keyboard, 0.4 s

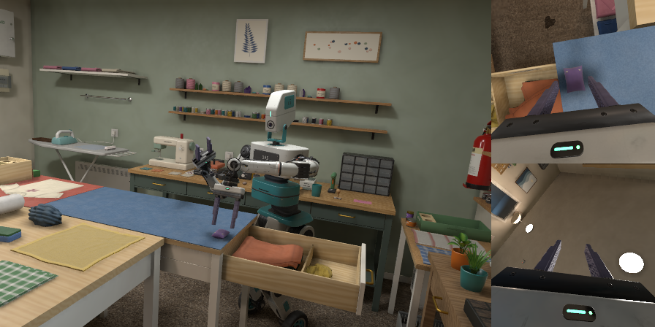R -203 224 1788, 1 -66 -75, 71 -52 47, 60. L -57 521 1429, -10 95 -29, -94 0 33, 75. Base. Camera 724, 1 17 98, 100 -8 0

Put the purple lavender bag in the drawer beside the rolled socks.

L> a1 f3
